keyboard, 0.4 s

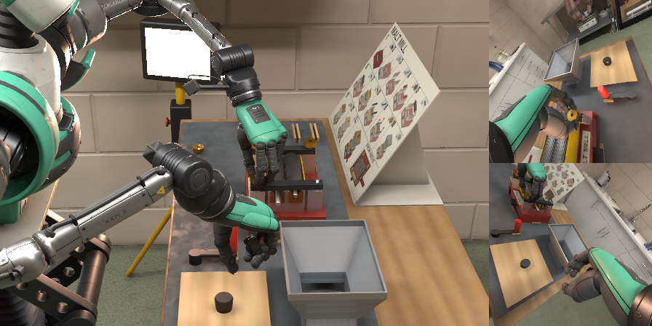R -2 656 883, 0 100 0, 80 0 60, 18, tips 15 31 124, 23 63 125, 6 64 125, -10 40 66, -21 39 60. L 24 711 1227, 0 100 -1, -54 1 84, 16, tips 14 -32 124, 24 -64 126, 6 -62 125, -10 -41 57, -22 -41 52. Base. Camera 858, 0 49 87, 100 0 0

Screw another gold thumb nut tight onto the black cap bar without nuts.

L> s1 e39 l1 x15 thumb 1 0 0
